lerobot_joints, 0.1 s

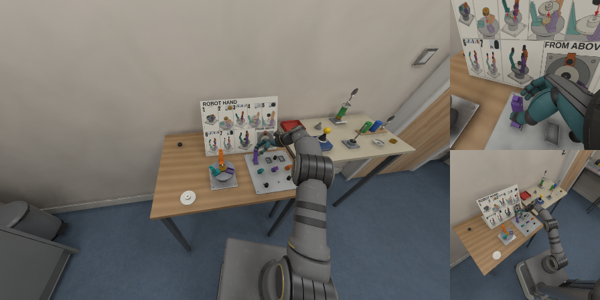R joints 3 53 -8 63 -125 -69 153, 589 85 60, -44 61 -65, 90 30 -33, 38, tips 13 14 104, 18 64 105, 3 64 106. Torso joints 470. Base. Head 9 46. Camera 20 171 636, 69 11 -72, 15 -99 0
{"j1.pos": 3.3, "j2.pos": 53.1, "j3.pos": -8.1, "j4.pos": 63.1, "j5.pos": -125.0, "j6.pos": -69.0, "j7.pos": 153.5, "grip.pos": 47, "thumb_x.pos": 13.1, "thumb_y.pos": 13.8, "thumb_z.pos": 104.5, "index_x.pos": 17.9, "index_y.pos": 63.9, "index_z.pos": 105.4, "middle_x.pos": 3.4, "middle_y.pos": 63.9, "middle_z.pos": 105.7, "t1.pos": 470.1, "forward.pos": 0.0, "left.pos": 0.0, "turn_left.pos": 0.0, "pan.pos": 8.9, "tilt.pos": 45.7}

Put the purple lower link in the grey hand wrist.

{"j1.pos": 2.6, "j2.pos": 52.3, "j3.pos": -7.9, "j4.pos": 65.8, "j5.pos": -124.6, "j6.pos": -67.3, "j7.pos": 152.3, "grip.pos": 47, "thumb_x.pos": 13.0, "thumb_y.pos": 13.8, "thumb_z.pos": 104.5, "index_x.pos": 18.0, "index_y.pos": 63.9, "index_z.pos": 105.3, "middle_x.pos": 3.4, "middle_y.pos": 64.0, "middle_z.pos": 105.6, "t1.pos": 470.1, "forward.pos": -0.1, "left.pos": 0.2, "turn_left.pos": 0.0, "pan.pos": 8.9, "tilt.pos": 45.7}
